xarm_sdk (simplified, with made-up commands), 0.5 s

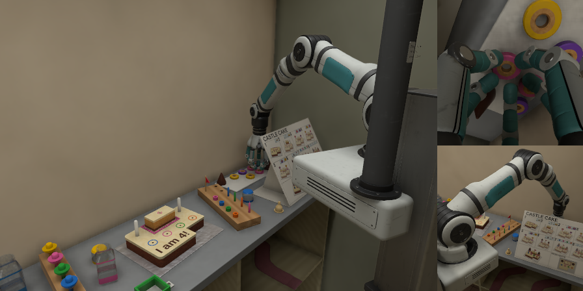R 711 -15 907, 0 0 -100, 100 8 0, 31, tips 0 -26 147, 21 -7 146, 14 19 146, -12 18 146, -21 -7 146. Camera -439 674 1441, 87 -37 -31, -40 -92 -1
arm.set_servo_cartesian([710.9, -15.1, 907.3, 180.0, 0.0, 94.7])
arm.set_gripper_position(168)
arm.move_thumb(0.0, -26.1, 146.9)
arm.move_index(21.1, -7.1, 146.4)
arm.move_middle(13.8, 18.6, 146.1)
arm.move_ring(-12.5, 17.7, 146.2)
arm.move_little(-21.3, -6.6, 146.5)

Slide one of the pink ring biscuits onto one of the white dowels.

arm.set_servo_cartesian([710.7, -14.9, 907.5, 180.0, 0.0, 94.7])
arm.set_gripper_position(241)
arm.move_thumb(0.0, -28.8, 147.1)
arm.move_index(23.6, -7.9, 146.6)
arm.move_middle(16.8, 22.6, 146.1)
arm.move_ring(-20.6, 28.7, 146.1)
arm.move_little(-32.1, -10.0, 145.7)
